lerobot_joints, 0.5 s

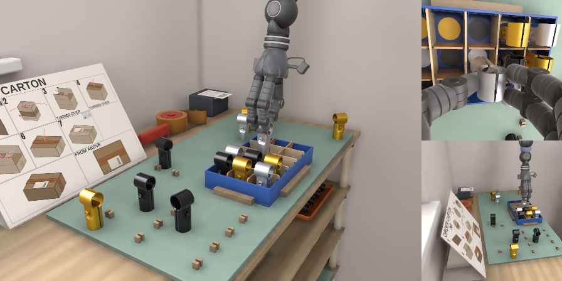R joints 8 128 -88 127 4 2 85, 182 -742 153, 23 3 -97, 97 11 23, 28, tips 0 -25 176, 15 25 178, -15 24 178. Torso joints 877. Base. Camera 949 -264 470, -70 -60 -38, -65 76 -1
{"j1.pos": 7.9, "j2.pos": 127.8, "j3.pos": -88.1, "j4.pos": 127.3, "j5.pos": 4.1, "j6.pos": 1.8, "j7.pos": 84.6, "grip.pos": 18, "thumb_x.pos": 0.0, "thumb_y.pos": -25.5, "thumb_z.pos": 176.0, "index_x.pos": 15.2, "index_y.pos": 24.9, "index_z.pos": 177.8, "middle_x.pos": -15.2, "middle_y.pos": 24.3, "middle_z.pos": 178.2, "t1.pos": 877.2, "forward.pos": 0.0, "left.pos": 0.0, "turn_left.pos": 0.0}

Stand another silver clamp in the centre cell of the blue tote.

{"j1.pos": 8.6, "j2.pos": 126.0, "j3.pos": -89.5, "j4.pos": 126.4, "j5.pos": 5.7, "j6.pos": 1.5, "j7.pos": 83.0, "grip.pos": 8, "thumb_x.pos": 0.0, "thumb_y.pos": -13.1, "thumb_z.pos": 171.8, "index_x.pos": 15.2, "index_y.pos": 15.7, "index_z.pos": 174.9, "middle_x.pos": -15.2, "middle_y.pos": 13.4, "middle_z.pos": 175.0, "t1.pos": 877.1, "forward.pos": 0.0, "left.pos": 0.0, "turn_left.pos": 0.0}
